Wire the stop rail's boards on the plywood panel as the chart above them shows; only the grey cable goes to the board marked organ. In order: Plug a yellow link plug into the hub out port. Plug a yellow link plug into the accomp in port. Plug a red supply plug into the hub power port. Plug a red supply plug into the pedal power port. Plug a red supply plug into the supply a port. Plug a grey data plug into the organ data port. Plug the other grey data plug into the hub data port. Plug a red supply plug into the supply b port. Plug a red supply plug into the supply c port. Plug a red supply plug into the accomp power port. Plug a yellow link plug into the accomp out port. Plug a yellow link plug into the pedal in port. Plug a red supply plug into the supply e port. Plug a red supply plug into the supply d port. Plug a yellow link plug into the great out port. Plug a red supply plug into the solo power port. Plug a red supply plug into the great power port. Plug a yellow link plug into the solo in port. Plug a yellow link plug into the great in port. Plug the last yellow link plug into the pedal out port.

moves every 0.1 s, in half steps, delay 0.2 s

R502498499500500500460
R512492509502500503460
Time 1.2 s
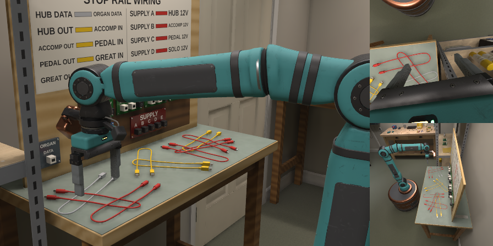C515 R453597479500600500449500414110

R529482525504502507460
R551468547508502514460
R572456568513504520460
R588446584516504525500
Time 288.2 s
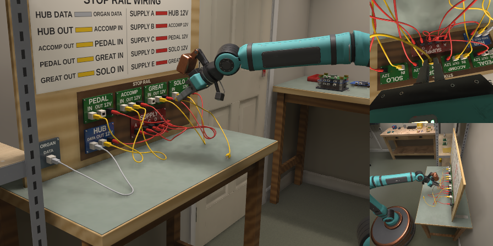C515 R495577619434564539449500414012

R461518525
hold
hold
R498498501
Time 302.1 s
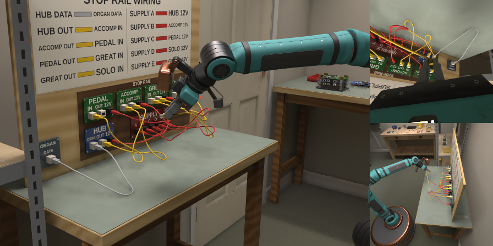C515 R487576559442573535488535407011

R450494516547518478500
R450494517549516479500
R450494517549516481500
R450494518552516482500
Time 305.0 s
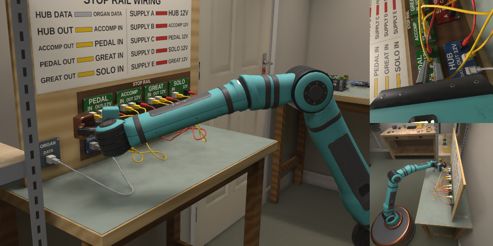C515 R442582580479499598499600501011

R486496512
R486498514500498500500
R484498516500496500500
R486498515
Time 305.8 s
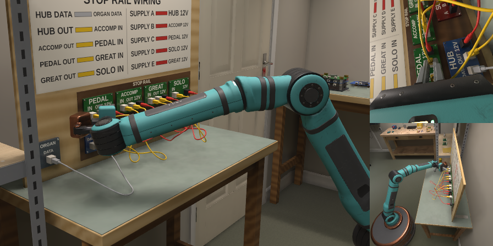C515 R439582582479499598499600501011

R506498499500500500500
R507498497
hold
hold
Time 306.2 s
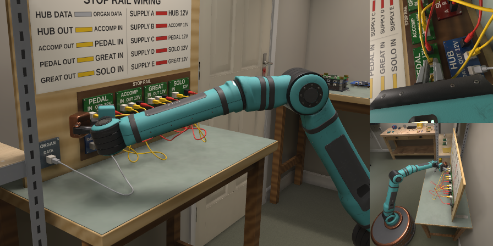C515 R439582583479499598499600501011

hold
R507498499500502500515
hold
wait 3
R503498499
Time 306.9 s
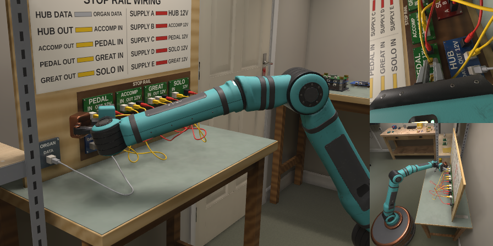C515 R439582583478499598500600501011

R502498490
R507498471
R516494442497500501500
R526486411497500503500
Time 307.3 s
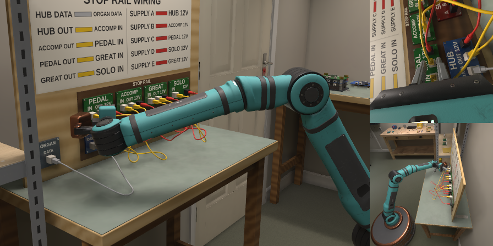C515 R439582582479499598500600501026

R530482407489500508500
R524484422477500519500
R518490449466500525500
R513494467459500530500
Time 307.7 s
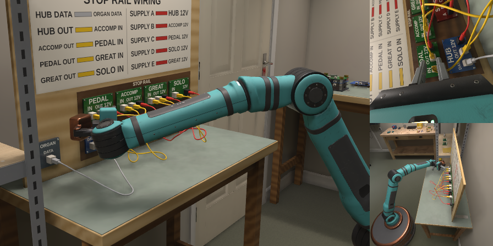C515 R442581571479500598498600499026

R509498476458500531500
R509498480457500533500
R507498479457500532500
R507494479455500533500
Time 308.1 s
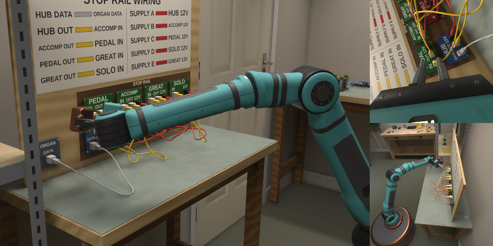C515 R444580564478516596484597481026

R507494479455500533500
R507496479456500535500
R507494479457500533500
R505492481457500533500
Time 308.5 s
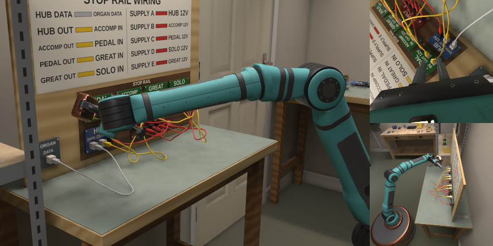C515 R445580561473533591468586459026

R504490479456498532500
R504490479455498533500
R504488479456498534500
R503488480456500534500
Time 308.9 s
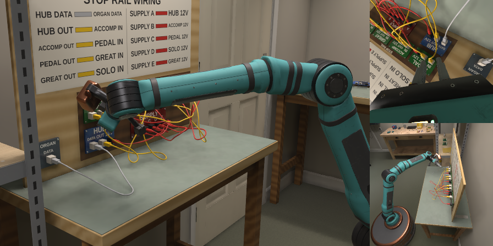C515 R446580558466547581454567442026

R501486482457500533500
R501484482457500533500
R499482483457500533500
R501480484456500534500
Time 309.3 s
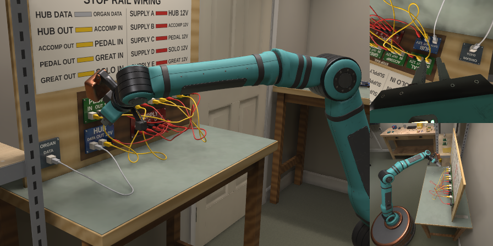C515 R446578554456558569445543429026

R496472488458498530500
R489458496462498527500
R474460512473498521500
R456478534483500513500
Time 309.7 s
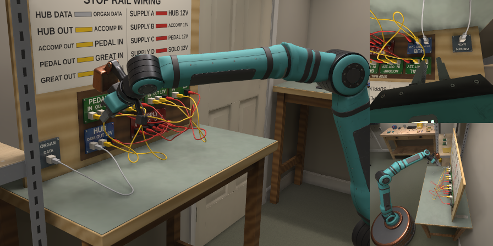C515 R445576552446563555439516422026

R446502544
R448514545
R464516535
hold
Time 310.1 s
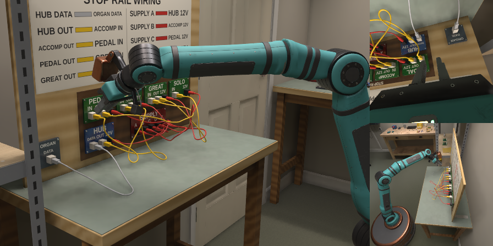C515 R440572555440565547439501421026

hold
hold
hold
hold
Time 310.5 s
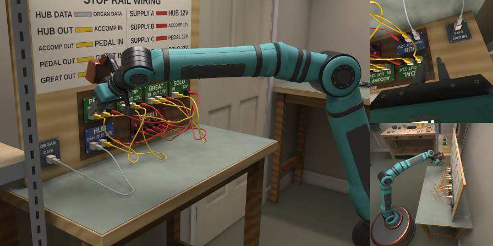C515 R435574559440565547439500421026

R514498515
R527496532
R549496561
R566496583
R579496603
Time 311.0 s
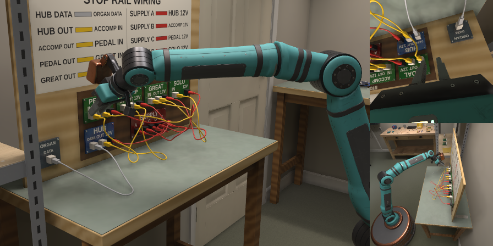C515 R436574561439565547439500421026

R585496611
R583496605
R574498594
R559498573
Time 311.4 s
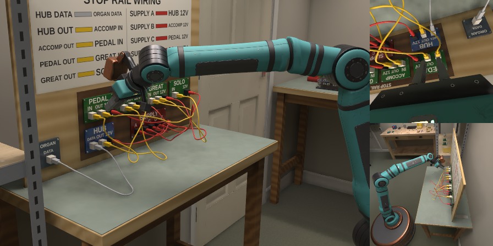C515 R447574575439564546439500421026

R544498554
R527498532
hold
hold
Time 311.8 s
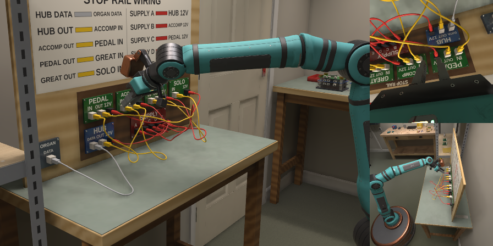C515 R456574588439564546439500421026

hold
R504496499
hold
hold
hold
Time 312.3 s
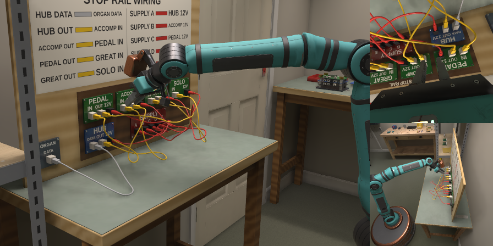C515 R458574590439565547439500421026

R502496499
hold
R503496498
R503496498
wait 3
R514496515
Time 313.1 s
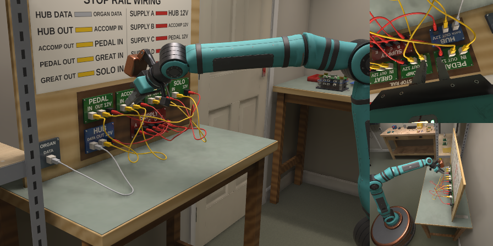C515 R458574590439565547439500421026

R528496534
R550496562
R567496584
R582498604
R588498611
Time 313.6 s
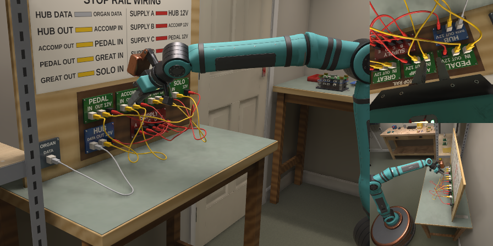C515 R461574594439565547439500421026

R584498607
R576496596
R560498575
R545496556
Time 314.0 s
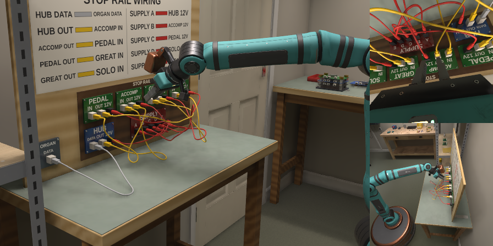C515 R473574610439564546439500421026

R530498533
hold
hold
hold
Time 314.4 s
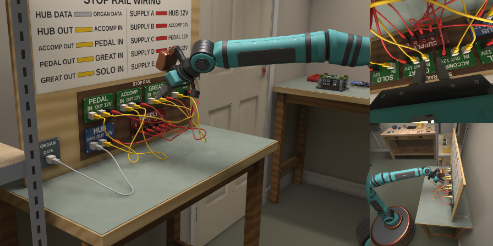C515 R481574620439565546439500421026

hold
hold
R514496515
R528498534
R550498562
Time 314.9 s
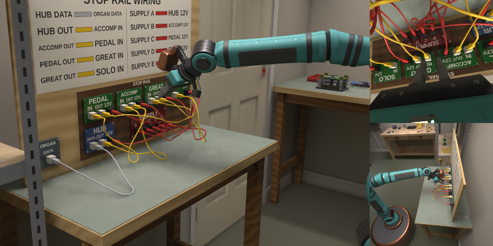C515 R482574621439565547439500421026

R569498586
R583498605
R589496613
R587496607
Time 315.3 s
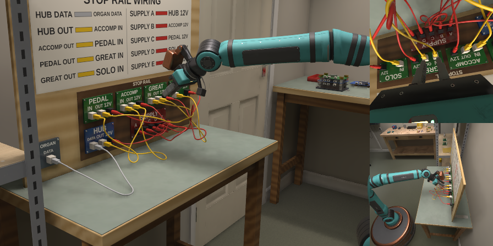C515 R488574629439565546439500421026

R578498596
R563496576
R548496556
R530496533
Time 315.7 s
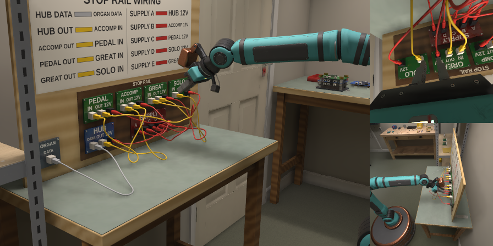C515 R500574645439565546439500421026

hold
R506498505
hold
hold
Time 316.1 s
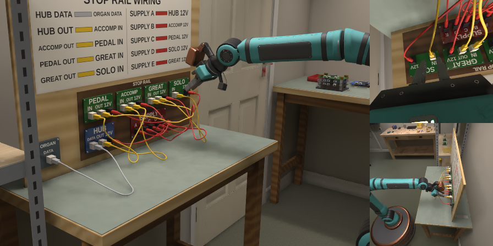C515 R506574652439565546439500421026

hold
R515486483501500502506
R530476467
R548462438
R560452414
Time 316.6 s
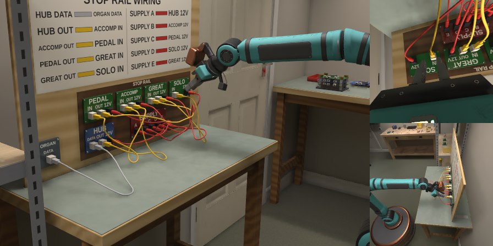C515 R506574653439565547439500421029

R566450392
R567454378
R563458369
R559462364
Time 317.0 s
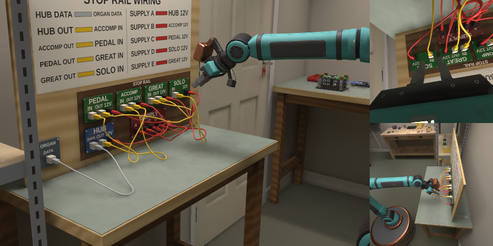C515 R514568641439564547439500421032

R558464362
R557464361
R557466360
R553468363
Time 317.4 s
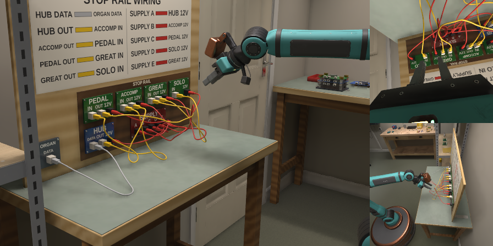C515 R523562621439564547439500421032

R549470377
R543474391
R535478415
R527484436
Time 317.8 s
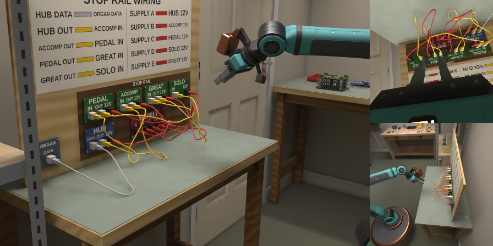C515 R531557600439564547439500421032

R515490461
R510494480
hold
hold
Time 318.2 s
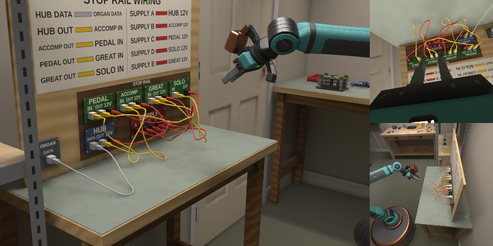C515 R536555589439564547439500421032

hold
hold
hold
hold
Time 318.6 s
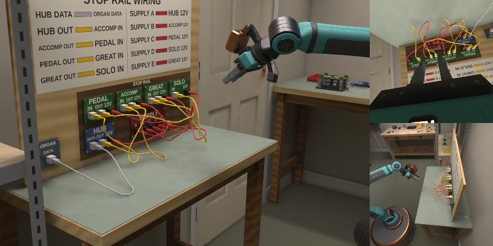C515 R536554588439564547439500421032

hold
hold
hold
hold
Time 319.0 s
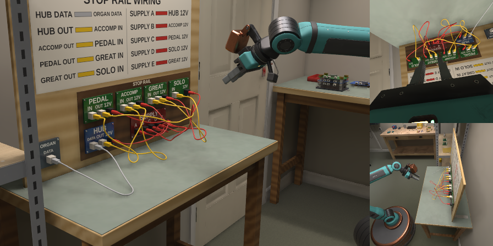C515 R536554588439564547439500421032

hold
hold
hold
hold
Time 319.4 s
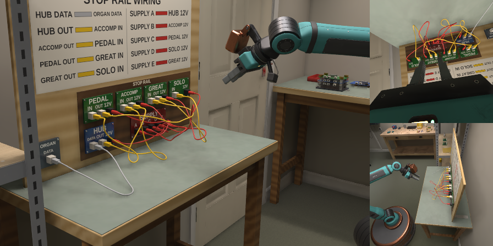C515 R536554588439564547439500421032

done
